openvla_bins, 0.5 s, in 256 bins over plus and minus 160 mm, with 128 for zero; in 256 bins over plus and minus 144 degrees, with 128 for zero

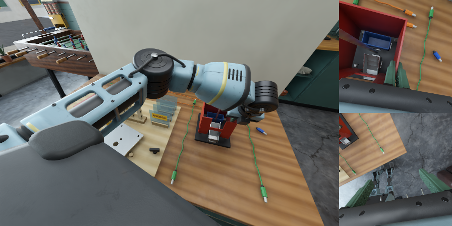R 393 68 92, -1 71 71, 85 38 -37, 110. L 283 30 541, 11 36 93, 96 19 -19, 4. Base. Head 32 45. Camera 519, 0 -70 -71

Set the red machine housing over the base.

128 128 128 128 128 128 255 128 136 137 128 128 128 0 128 128 128 128 128
